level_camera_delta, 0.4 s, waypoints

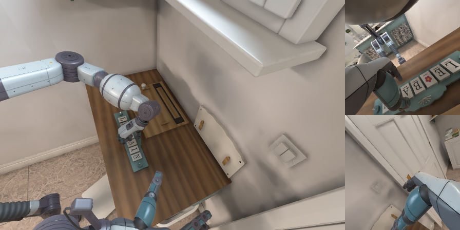R 55 432 93, 53 40 75, 78 10 -61, 119, tips 21 -14 152, 30 130 154, 6 130 155. L -160 798 454, 3 100 2, 90 -4 44, 36, tips 22 -19 153, 21 -98 154, 8 -54 92. Base. Camera 855, 7 78 62, 100 -9 0

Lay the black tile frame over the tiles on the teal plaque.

R500500500t500500500 L501487499501500500499t500500500i500500500m500500500 B500500500
